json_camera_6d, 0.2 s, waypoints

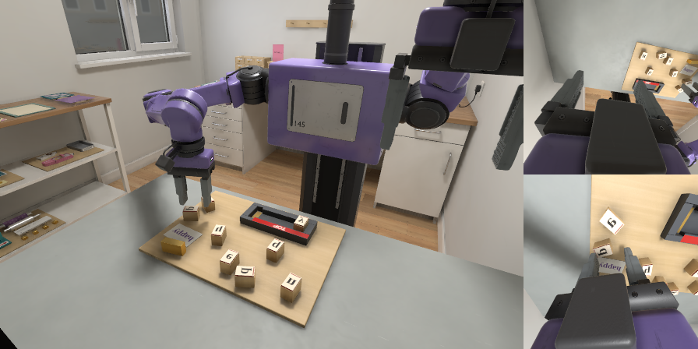R -158 58 683, -1 89 46, 99 7 -12, 48. L 187 -32 299, -1 89 46, -88 -22 41, 94. Camera 436, 1 -89 -46
{"right": {"position": [-0.158, 0.058, 0.683], "rotation": [0.140, -0.453, 0.880, 0.990, 0.069, -0.122], "gripper": 0.048}, "left": {"position": [0.187, -0.032, 0.299], "rotation": [-0.469, 0.404, -0.786, -0.883, -0.222, 0.412], "gripper": 0.094}}

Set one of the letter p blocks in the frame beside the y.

{"right": {"position": [-0.172, 0.061, 0.688], "rotation": [0.030, -0.463, 0.886, 0.999, 0.024, -0.022], "gripper": 0.048}, "left": {"position": [0.187, -0.031, 0.298], "rotation": [-0.468, 0.404, -0.786, -0.883, -0.222, 0.412], "gripper": 0.094}}
